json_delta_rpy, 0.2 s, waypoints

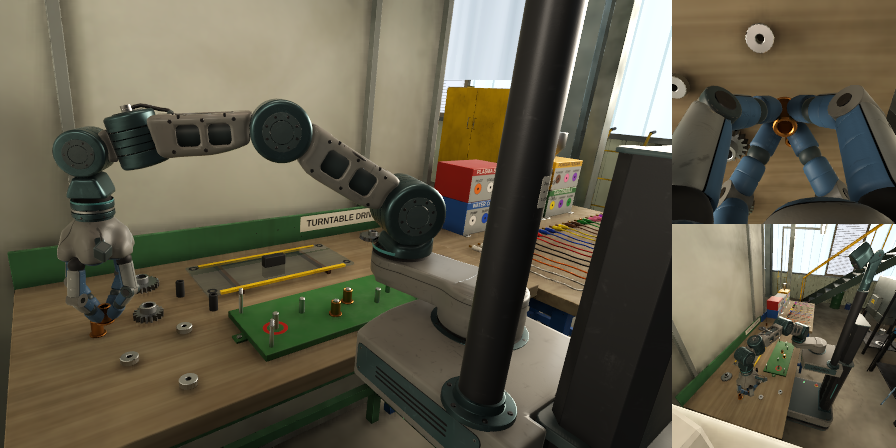R 426 513 82, 0 1 -100, 72 69 0, 14, tips 0 -16 157, 17 0 157, 0 17 157, -16 0 157. Base. Camera -291 566 443, 77 -56 -30, -57 -82 6

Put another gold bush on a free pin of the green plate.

{"arm": {"position": {"x": -16.7, "y": -45.7, "z": 25.4}, "rotation": {"roll": 0.0, "pitch": 0.0, "yaw": -2.1}, "grip": 0.00, "thumb": {"thumb_x": 0.0, "thumb_y": 11.5, "thumb_z": -5.7}, "index": {"index_x": -17.3, "index_y": 0.0, "index_z": -9.4}, "middle": {"middle_x": 0.0, "middle_y": -18.9, "middle_z": -9.9}, "ring": {"ring_x": 16.0, "ring_y": 0.0, "ring_z": -9.0}}, "base": {"forward": 0.3, "left": 0.0, "turn_left": 0.0}}
